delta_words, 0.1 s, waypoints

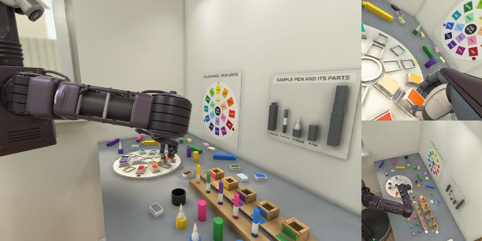R -60 299 712, 0 100 0, 57 0 82, 19, tips 13 22 105, 20 55 105, 6 54 106, -8 35 47, -18 35 43. Base. Camera 349, 0 19 98, 100 1 0

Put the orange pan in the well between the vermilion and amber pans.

R down 12 away 2 tipaway 1 ccw 3 tipright 3 close 15t500516496i499493498m499490496r500500500l500499501 B500499500
